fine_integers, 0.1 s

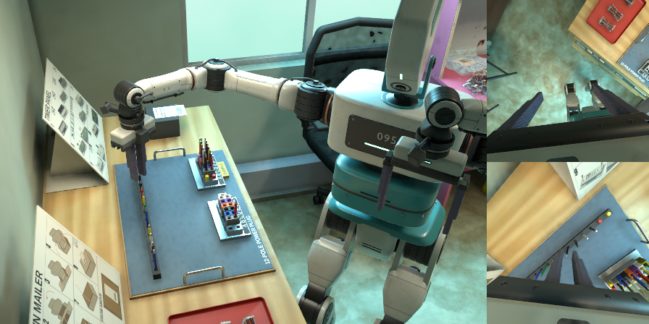R 350 -634 120, 0 0 -100, -100 6 0, 21. L 350 130 314, 0 0 -100, 0 -100 0, 128. Base. Camera 1253 233 1035, -71 -40 -58, -51 86 2
34989,-63366,11971,-21489,22897,1,2142,34963,12980,31401,31402,17,-4,12800,0,0,0

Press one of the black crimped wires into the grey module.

35026,-63346,11967,-21492,22903,-36,2142,34963,12974,31398,31403,16,-6,12800,-23,-3,3
